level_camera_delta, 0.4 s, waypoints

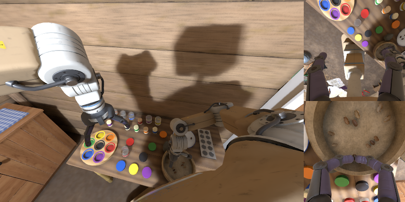R 124 690 221, 0 100 0, -39 0 -92, 2, tips 0 -10 130, 0 9 131. L -164 355 205, 0 100 0, 85 0 53, 126, tips 0 75 146, 0 -74 147. Base. Head -32 42. Camera 746, 0 67 74, 100 0 0

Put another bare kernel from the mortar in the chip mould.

R632483572500520500498t500505497i500491495 L501500500 B500500500
